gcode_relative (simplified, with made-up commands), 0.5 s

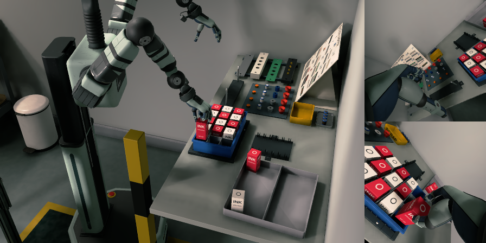R 466 -104 151, 1 0 -100, 96 -27 1, 22, tips 12 16 104, 14 62 105, 6 38 53, -9 36 47. L 469 228 344, 0 0 -100, -100 0 0, 81, tips 13 10 103, 18 -89 104, 3 -89 105, -11 -90 102. Base. Camera 543 -1395 1076, -10 81 -58, 99 10 -3

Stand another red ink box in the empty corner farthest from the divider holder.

T1 G91 G1 X-0.1 Y1.7 Z-11.9 A0.4 B-0.5 C-0.6 S7.4
T1 M100 (thumb) 0.5 -3.5 1.7
T1 M100 (index) -1.0 3.6 2.1
